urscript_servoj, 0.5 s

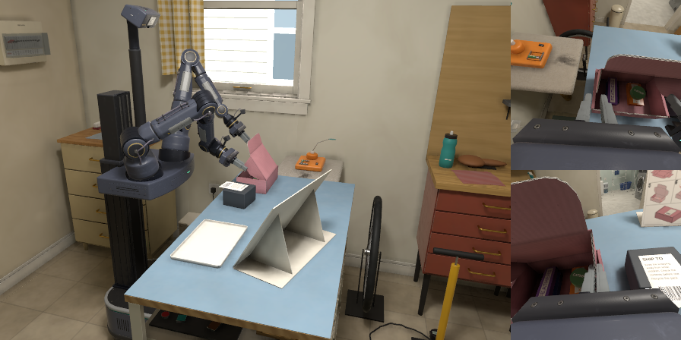R joints -35 72 25 106 -120 84 146, 449 121 118, 89 -5 -45, -9 -99 -6, 2. L joints 84 8 57 138 -7 -11 -30, 406 337 182, 71 1 -71, 2 -100 1, 16. Torso joints 563. Base. Camera 1003 -1628 776, -26 90 -34, 96 28 1
servoj([-0.6172, 1.2630, 0.4303, 1.8562, -2.1018, 1.4709, 2.5529]) # right
rq_move(251) # right
servoj([1.4744, 0.1433, 1.0020, 2.4126, -0.1217, -0.1901, -0.5297]) # left
rq_move(217) # left
set_torso([0.563])
set_base([0.000, 0.000, 0.0000])

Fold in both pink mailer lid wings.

servoj([-0.6169, 1.2643, 0.4303, 1.8536, -2.1012, 1.4689, 2.5515]) # right
rq_move(254) # right
servoj([2.1128, 0.1252, 1.6379, 2.3881, -0.5003, -0.0506, -0.2124]) # left
